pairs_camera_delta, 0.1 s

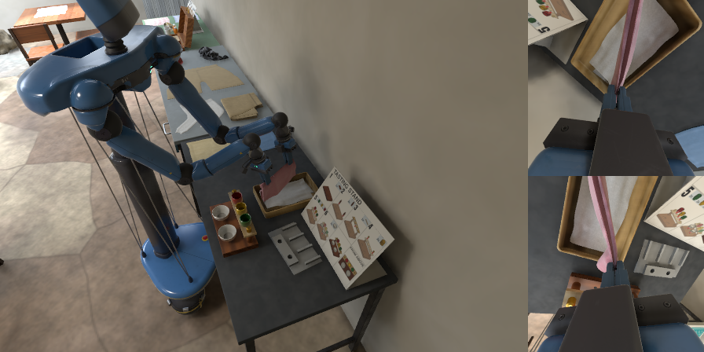R 13 24 1459, 29 75 59, 75 21 -63, 5. L 122 -71 1555, 22 81 54, -75 -21 63, 7. Base. Camera 2015, -3 -73 -68

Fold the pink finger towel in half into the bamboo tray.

R: position x=+0 y=+0 z=+0 rotation rx=-0.1 ry=+0.1 rz=+0.2 grip=-5 | L: position x=+0 y=+0 z=+0 rotation rx=+0.1 ry=+0.1 rz=+0.0 grip=-2 | base forward=-3 left=+5 turn_left=-2.6
